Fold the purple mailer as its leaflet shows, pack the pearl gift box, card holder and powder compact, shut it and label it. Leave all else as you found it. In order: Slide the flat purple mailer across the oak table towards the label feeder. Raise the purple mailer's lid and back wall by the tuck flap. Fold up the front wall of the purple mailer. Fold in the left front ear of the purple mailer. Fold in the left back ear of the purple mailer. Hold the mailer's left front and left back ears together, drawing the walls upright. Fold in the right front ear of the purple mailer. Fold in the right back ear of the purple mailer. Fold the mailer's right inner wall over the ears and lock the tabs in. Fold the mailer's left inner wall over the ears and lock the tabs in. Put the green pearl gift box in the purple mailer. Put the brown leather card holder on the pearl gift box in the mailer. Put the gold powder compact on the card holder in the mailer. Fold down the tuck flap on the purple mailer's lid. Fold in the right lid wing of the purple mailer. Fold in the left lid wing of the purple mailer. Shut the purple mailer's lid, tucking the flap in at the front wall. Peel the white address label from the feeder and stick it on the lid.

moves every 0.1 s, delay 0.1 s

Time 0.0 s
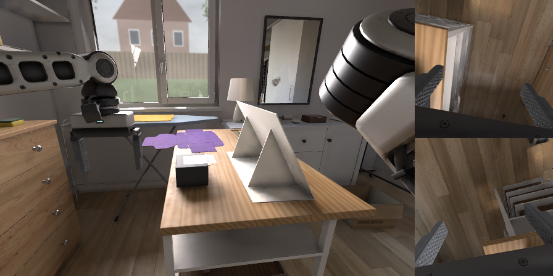C516 R612540297500600500400500491110e541498289 L445548340500600500400500491110e414504276 E495517

hold
R500498500 L500498500
R500493500e500493500 L500493500e500493500
R500485500e500485500 L500485500e500485500
R500479500e500480500 L500479500e500480500
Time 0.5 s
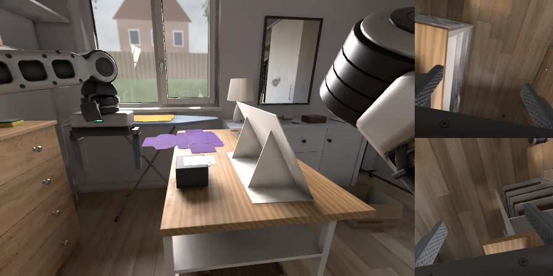C516 R612539297500600500400500491110e541498288 L445547340500600500400500491110e414504276 E495517

R500475500e501478499 L500475500e502478500
R500477500e501479499 L500477500e501479500
R500480500e500480500 L500480500e500480500
R500480500e500480500 L500479500e500480500
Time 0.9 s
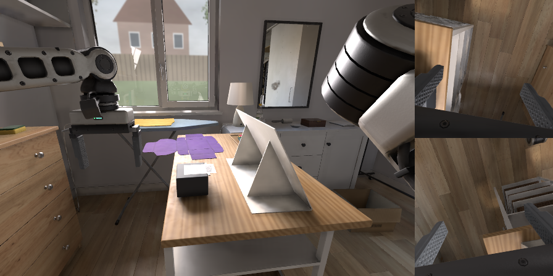C516 R612538297500600500400500491110e541497288 L445546340500600500400500491110e414503276 E495517

R500481500e500480500 L500480500e500480500
R500480500e500480500 L500480500e500480500
R500480500e500480500 L500481500e500480500
R500480500e500480500 L500480500e500480500
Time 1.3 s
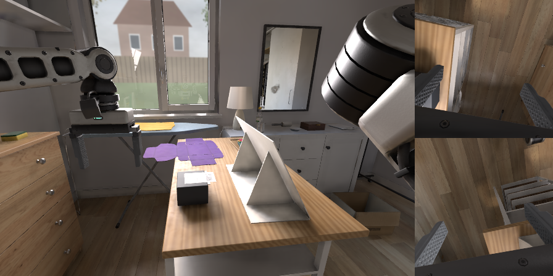C516 R612538297500600500400500491110e541497288 L445546340500600500400500491110e414503276 E495517

R500480500e500480500 L500480500e500480500
R500481500e500480500 L500480500e500480500
R500483500e500481501 L500483500e499481500
R500488500e499483502 L500489500e498483500
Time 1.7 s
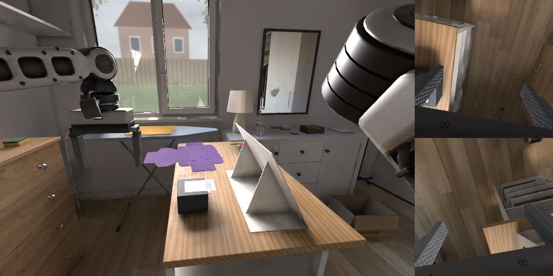C516 R612538297500600500400500491110e541497288 L445546340500600500400500491110e414503276 E495517

L500495500
hold
hold
hold
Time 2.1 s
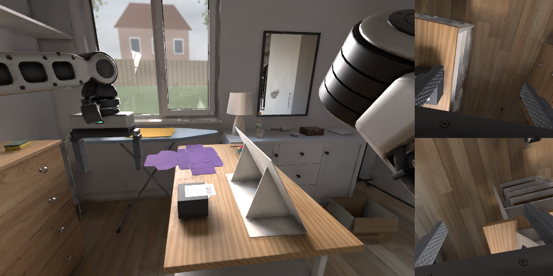C516 R612540297500600500400500491110e541498289 L445548340500600500400500491110e414504276 E495517

hold
R500499500 E500502
E498519
L500500500 E496548
E493577
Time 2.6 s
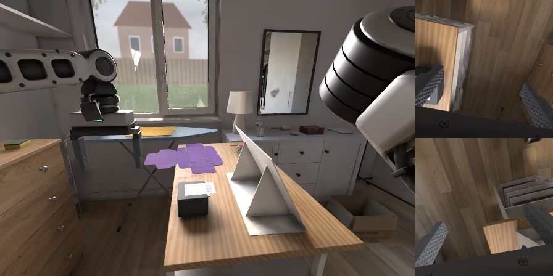C517 R611539297500600500400500491110e541497289 L445547340500600500400500491110e414503276 E494518

E492593
E492587
E494561
hold
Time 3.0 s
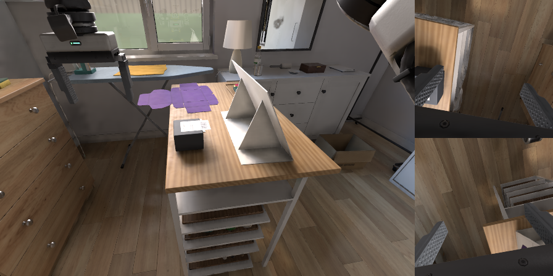C539 R609529303500600500401500487110e539487292 L441537340500600500401500487110e412493275 E492540

hold
hold
hold
hold
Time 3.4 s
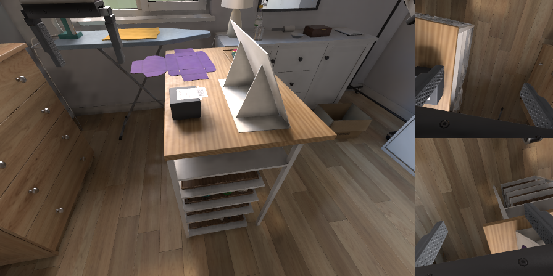C543 R608527305500600500401500486110e538485293 L440535340500600500401500486110e411491275 E492544

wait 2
R501500499
R502502496498500500500
R505505492494499499500
R509507487491499499500
R512508482488499499500
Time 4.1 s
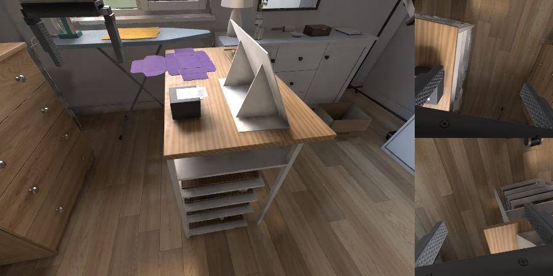C543 R610528303501600494401500485110e540487295 L440535340500600500401500486110e412491275 E492544

R514509476484498498500e509517514
R515509471481498498500e511522516
R516507467478498499500e513524516
R517503462474498500500e516526516
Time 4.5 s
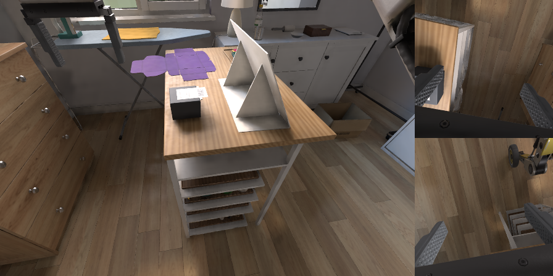C543 R616532292503595470401498483110e545495301 L440535340500600500401500486110e412491275 E492544

R517498458471499501500e518530516
R516492457468500502500e519533515
R514484456466500504500e522538514
R511476458464502506500e524542512
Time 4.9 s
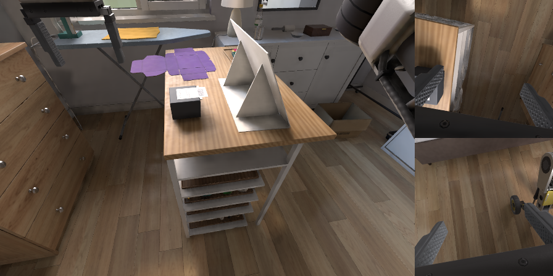C543 R623530273502573431402488485110e553509308 L440535340500600500401500486110e411491275 E492544

R508467462462504507500e526545509
R504459469461506508500e527547505
R501453478460508508500e528546501
R499448489461510508500e531549495
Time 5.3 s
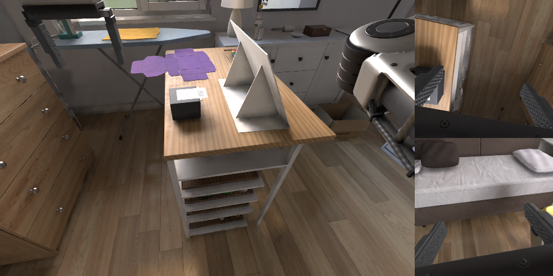C543 R626515258490524403404473503110e565530310 L440536340500600500401500486110e411492275 E492544

R498445502462512507500e533549490
R497444514463512507500e534545485
R497447525464512506500e534544480
R495450537465513505500e535541475
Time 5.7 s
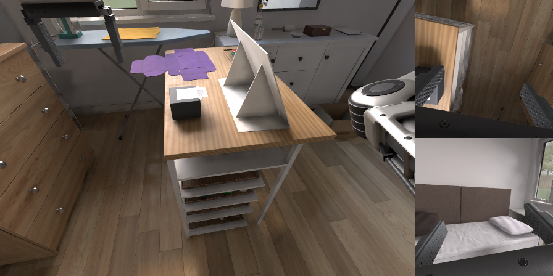C543 R625491261473467409411473536110e580549304 L440535340500600500401500486110e411491275 E492544

R493455549466514505500e536536471
R491463560466515504500e535531468
R489473570466517503500e534526465
R487486578467519501500e533520463
